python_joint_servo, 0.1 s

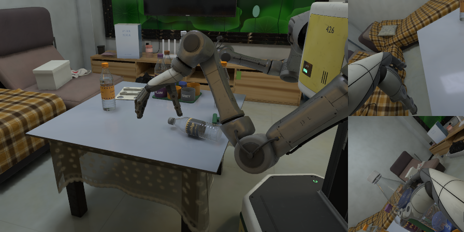R joints -24 47 32 107 52 -15 90, 483 -714 735, 92 39 -6, 39 -92 -1, 54, tips 13 14 134, 25 84 135, 7 84 135, -12 84 131. L joints 40 -5 -30 110 -7 -115 38, 597 -1 684, 0 0 -100, -100 0 0, 104, tips 9 10 133, 25 -112 135, 6 -113 135, -11 -113 131. Torso joints 422. Base. Camera 570 801 1022, -2 -92 -40, -100 2 0
right.servo_j([-0.412, 0.819, 0.553, 1.871, 0.914, -0.263, 1.566])
right.gripper.move(0.054)
right.move_thumb(0.013, 0.014, 0.134)
right.move_index(0.025, 0.084, 0.135)
right.move_middle(0.007, 0.084, 0.135)
right.move_ring(-0.012, 0.084, 0.131)
left.servo_j([0.694, -0.079, -0.524, 1.922, -0.121, -2.012, 0.669])
left.gripper.move(0.104)
left.move_thumb(0.009, 0.010, 0.133)
left.move_index(0.025, -0.112, 0.135)
left.move_middle(0.006, -0.113, 0.135)
left.move_ring(-0.011, -0.113, 0.131)
torso.move(0.422)
base.move(0.000, 0.000, 0.000)

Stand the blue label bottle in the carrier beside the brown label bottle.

right.servo_j([-0.351, 0.811, 0.471, 1.769, 0.950, -0.152, 1.508])
right.gripper.move(0.039)
right.move_thumb(0.010, 0.031, 0.132)
right.move_index(0.024, 0.075, 0.134)
right.move_middle(0.007, 0.078, 0.134)
right.move_ring(-0.012, 0.082, 0.131)
left.servo_j([0.694, -0.079, -0.523, 1.924, -0.121, -2.013, 0.669])
